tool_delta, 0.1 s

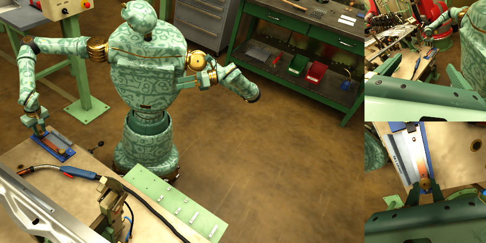R -583 1059 926, -1 100 -1, -58 -1 -82, 27. L 67 694 924, -95 29 -5, 7 41 91, 110. Base. Camera 1824, 8 70 71, 99 -11 0

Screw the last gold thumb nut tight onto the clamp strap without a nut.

R501500499500500500473 L499500499500500500500 B483473504
